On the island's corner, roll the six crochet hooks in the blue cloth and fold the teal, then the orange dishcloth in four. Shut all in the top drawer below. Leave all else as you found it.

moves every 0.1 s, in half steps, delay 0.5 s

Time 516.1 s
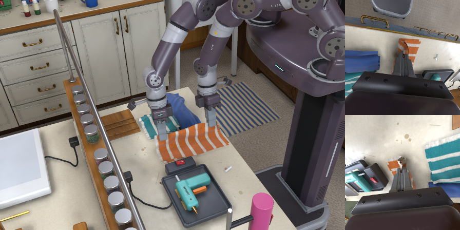C540 R479734494509597478483523596003e513629535 L522734511509597478537476410003e547617512

R499510511500502500500 L498510510
R499508508 L498508510
R498508507 L496508508
R499508508 L498508507
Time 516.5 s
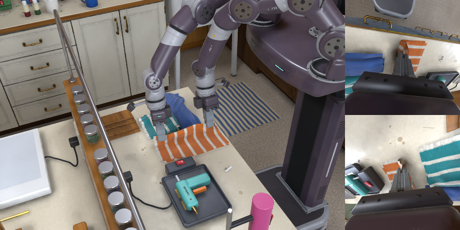C540 R477737497508597479484522596003e513632537 L521737514509597479537477410003e546621514

R501506507 L499508506
R499506506 L499506506
R499506506 L501506504
R499504506 L501504504
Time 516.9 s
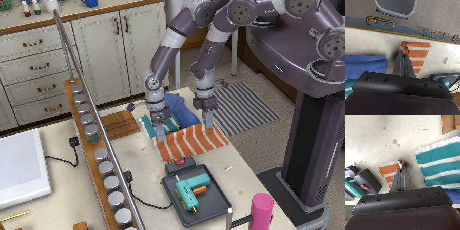C540 R477740499508597479485522596003e513634538 L520739516508597479537477410003e546622515

hold
R503500500 L501500502
hold
hold
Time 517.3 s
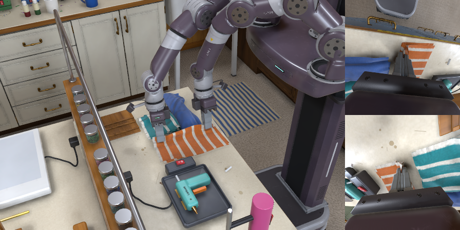C540 R476742500508597479485523596003e513638540 L519741518508597479537477410003e545625516

hold
hold
hold
hold
